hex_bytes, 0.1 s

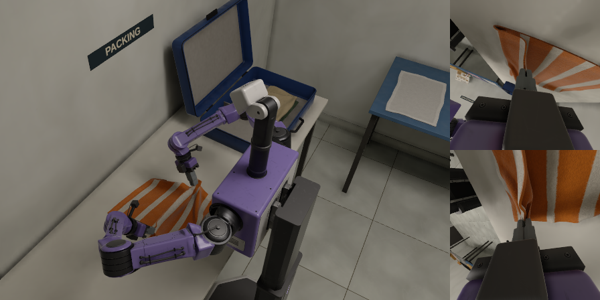R -67 1426 1222, 34 88 -33, -73 47 49, 5. L -228 1426 958, 50 76 40, -81 25 53, 2. Base. Camera 1535, 4 70 71, 100 -5 0

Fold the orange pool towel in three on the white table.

7FA72D7CA7AD7F57F3F437BF7487B5800800800FF1800800800
